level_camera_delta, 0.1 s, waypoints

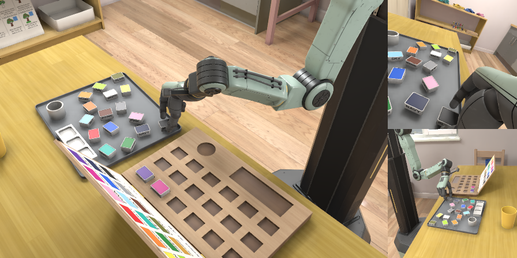R -76 713 795, -26 96 -10, -35 0 94, 22, tips 19 28 149, 20 85 150, 8 52 89, -13 48 80. Base. Camera 1607, 0 68 73, 100 0 0

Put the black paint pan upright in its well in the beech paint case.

R500501500500500500493t500505500i500495500m500500500r500500500
